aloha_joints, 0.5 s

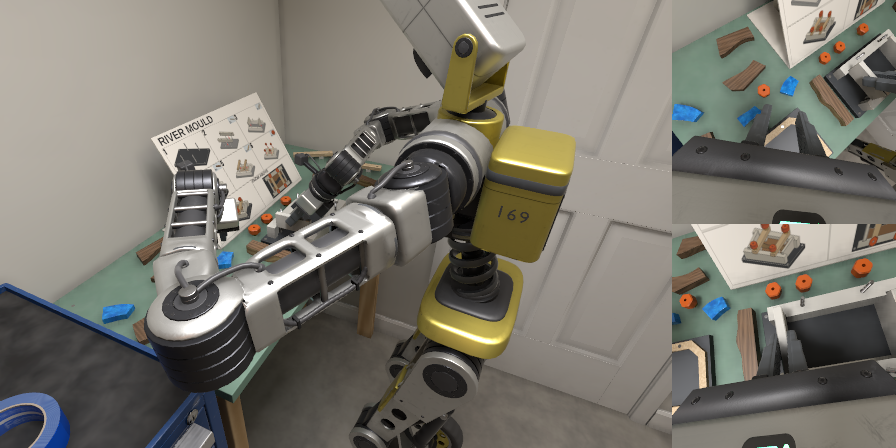R joints 67 21 -92 121 -151 95 92, 408 -15 75, 61 5 -79, 8 -100 0, 11. L joints 73 73 -77 121 -98 54 3, 448 213 147, 41 -42 -81, -71 -70 0, 35. Torso joints 454. Base. Camera -71 671 614, 39 -74 -55, -88 -48 2
[1.275, 1.267, -1.350, 2.113, -1.711, 0.936, 0.059, 0.31, 1.166, 0.374, -1.599, 2.118, -2.643, 1.661, 1.612, 0.10, 0.454, 0.000, 0.000, 0.000]

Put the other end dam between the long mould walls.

[1.275, 1.266, -1.350, 2.113, -1.711, 0.936, 0.059, 0.31, 1.155, 0.374, -1.610, 2.109, -2.659, 1.649, 1.614, 0.00, 0.454, 0.000, 0.000, 0.000]
